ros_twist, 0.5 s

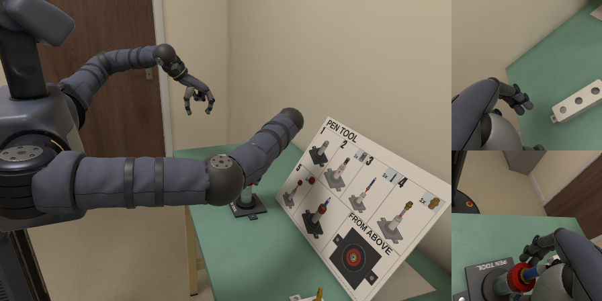R 557 -25 96, -1 1 -100, -69 72 2, 42, tips 15 18 124, 24 75 126, 6 75 125, -10 40 66, -22 39 60. L 490 286 216, 0 0 -100, -100 1 0, 50, tips 15 -14 124, 24 -79 126, 6 -79 125, -10 -40 66, -21 -39 59. Base. Camera 252 -759 564, 28 86 -43, 95 -31 1

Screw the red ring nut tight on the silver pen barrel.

right_twist: {linear: {x: 0.000, y: 0.001, z: -0.001}, angular: {x: 0.00, y: -0.01, z: -0.01}}
right_gripper: {position: 0.032}
right_thumb: {thumb_x: 0.000, thumb_y: 0.010, thumb_z: 0.000}
right_index: {index_x: 0.000, index_y: -0.012, index_z: 0.000}
right_middle: {middle_x: 0.000, middle_y: -0.009, middle_z: 0.000}
right_ring: {ring_x: 0.000, ring_y: 0.000, ring_z: 0.000}
right_little: {little_x: 0.000, little_y: 0.000, little_z: 0.000}
left_twist: {linear: {x: 0.000, y: 0.000, z: 0.000}, angular: {x: 0.00, y: 0.00, z: 0.00}}
left_gripper: {position: 0.050}
left_thumb: {thumb_x: 0.000, thumb_y: 0.000, thumb_z: 0.000}
left_index: {index_x: 0.000, index_y: 0.000, index_z: 0.000}
left_middle: {middle_x: 0.000, middle_y: 0.000, middle_z: 0.000}
left_ring: {ring_x: 0.000, ring_y: 0.000, ring_z: 0.000}
left_little: {little_x: 0.000, little_y: 0.000, little_z: 0.000}
cmd_vel: {linear: {x: 0.000, y: 0.000}, angular: {z: 0.000}}
